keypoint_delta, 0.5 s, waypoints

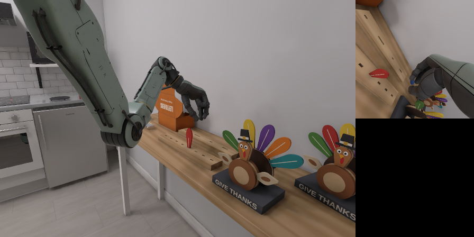R 94 232 817, 32 86 -40, 79 0 61, 15, tips 20 39 148, 31 73 150, 9 74 150, -13 48 80. Base. Camera 429, 0 28 96, 100 0 0

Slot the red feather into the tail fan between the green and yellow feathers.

R457544554500503504493503498t500500500i500500500m500501499r500500500 B500500500
